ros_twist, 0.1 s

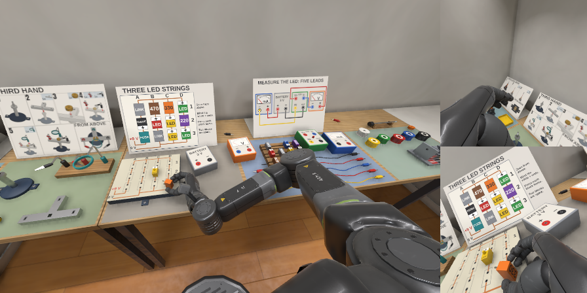R 472 -30 46, 59 67 -46, 75 -66 0, 28, tips 15 25 124, 23 68 125, 6 69 125, -10 41 66, -21 39 60. L 435 370 440, 77 -22 -60, -50 -79 -35, 96, tips 15 12 123, 21 -106 124, 4 -106 125, -13 -107 122, -28 -104 102. Base. Head -25 40. Camera 99 -35 560, 65 -33 -69, -43 -90 3

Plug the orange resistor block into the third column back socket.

right_twist: {linear: {x: -0.002, y: -0.001, z: -0.008}, angular: {x: -0.01, y: 0.00, z: -0.08}}
right_gripper: {position: 0.019}
right_thumb: {thumb_x: 0.000, thumb_y: 0.000, thumb_z: 0.000}
right_index: {index_x: 0.000, index_y: 0.000, index_z: 0.000}
right_middle: {middle_x: 0.000, middle_y: -0.009, middle_z: 0.000}
right_ring: {ring_x: 0.000, ring_y: 0.000, ring_z: 0.000}
right_little: {little_x: 0.000, little_y: 0.000, little_z: 0.000}
left_twist: {linear: {x: 0.000, y: 0.000, z: 0.000}, angular: {x: 0.00, y: 0.00, z: 0.00}}
left_gripper: {position: 0.096}
left_thumb: {thumb_x: 0.000, thumb_y: 0.000, thumb_z: 0.000}
left_index: {index_x: 0.000, index_y: 0.000, index_z: 0.000}
left_middle: {middle_x: 0.000, middle_y: 0.000, middle_z: 0.000}
left_ring: {ring_x: 0.000, ring_y: 0.000, ring_z: 0.000}
left_little: {little_x: 0.000, little_y: 0.000, little_z: 0.000}
cmd_vel: {linear: {x: 0.000, y: 0.000}, angular: {z: 0.00}}
head: {pan: 0.00, tilt: 0.00}
